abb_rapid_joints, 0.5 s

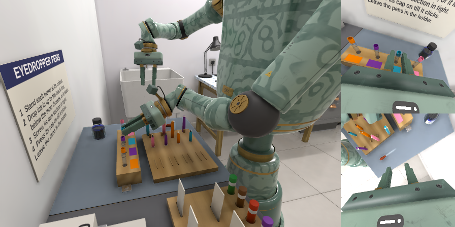R joints 39 70 -50 127 102 -92 8, 352 -271 182, 9 24 -97, 94 -35 0, 35. L joints 37 0 -86 81 0 -102 -55, 459 -56 87, 90 6 -42, 7 -100 1, 19. Torso joints 451. Base. Camera 451 496 367, -23 -89 -39, -97 25 0
T_ROB_R: MoveAbsJ [39.3,69.7,-49.7,127.0,102.1,-91.6,7.9], vmax, fine, tool0;
T_ROB_R: g_MoveTo 35.3;
T_ROB_L: MoveAbsJ [37.0,-0.3,-86.4,81.0,0.4,-101.5,-54.8], vmax, fine, tool0;
T_ROB_L: g_MoveTo 19.2;
Set_torso [451.2];
Set_base [0.0,0.0,0.0];

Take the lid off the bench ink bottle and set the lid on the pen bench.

T_ROB_R: MoveAbsJ [41.5,66.5,-51.3,124.6,102.0,-94.4,17.5], vmax, fine, tool0;
T_ROB_R: g_MoveTo 45.8;
T_ROB_L: MoveAbsJ [35.7,0.3,-86.0,83.7,0.3,-103.8,-55.1], vmax, fine, tool0;
T_ROB_L: g_MoveTo 23.8;
